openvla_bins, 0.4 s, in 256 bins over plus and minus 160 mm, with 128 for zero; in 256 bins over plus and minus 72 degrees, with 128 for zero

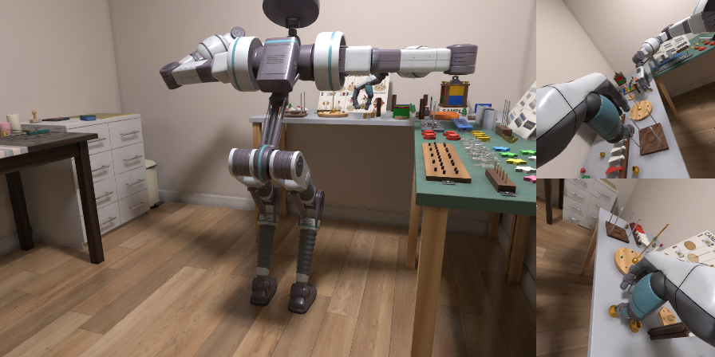R 503 -388 2027, -2 96 30, -70 -23 68, 32, tips 21 31 154, 33 84 154, 9 84 154. L 16 -637 2137, 39 90 18, -91 35 22, 32, tips 21 -32 153, 30 -84 155, 6 -84 154. Base. Camera 1032, -2 -97 -26

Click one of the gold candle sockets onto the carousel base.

132 128 127 128 129 128 68 128 128 128 128 128 128 128 128 128 128 128 128 128 128 128 67 128 128 128 128 128 128 128 128 128 128 128 128
